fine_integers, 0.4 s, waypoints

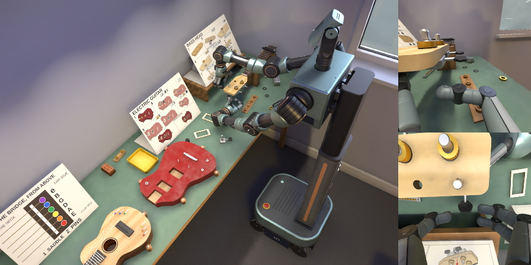R 656 -110 138, -3 -2 -100, 1 100 -2, 41, tips 0 -30 130, 12 29 130, -12 28 130. L 507 -113 82, -12 -99 -5, -99 12 -9, 55, tips 0 -28 107, 12 -99 132, -12 -100 131. Base. Camera -243 1240 1497, 43 -52 -74, -81 -59 -6
65602,-11046,13804,-121,-31083,346,4139,0,-3009,12989,1151,2885,13028,-1152,2795,13014,50742,-11289,8154,11055,-13648,11673,5474,0,-2787,10740,1152,-9940,13194,-1152,-10001,13129,0,0,0

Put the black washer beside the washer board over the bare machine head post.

66897,-12905,15517,-1044,-32290,286,4156,0,-3033,13014,1152,2863,13025,-1151,2887,12997,50656,-11357,8249,10977,-13813,11774,5600,0,-2796,10727,1151,-10570,12586,-1151,-10024,13109,1,7,-4
